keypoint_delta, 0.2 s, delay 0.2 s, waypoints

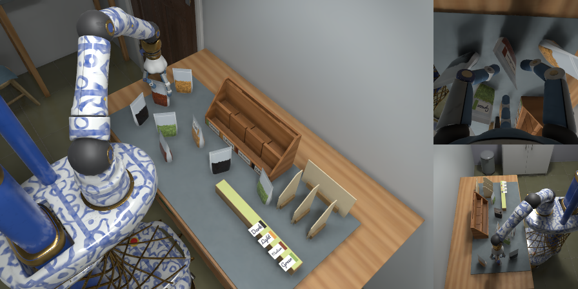R -246 947 1050, 0 100 0, 98 0 18, 70, tips 0 -21 146, 33 19 147, -61 35 147. Base. Camera 1078, 0 79 61, 100 0 0

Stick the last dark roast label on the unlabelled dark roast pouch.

R509454475518504475518494505t500500500i500500499m500500500 B500500500
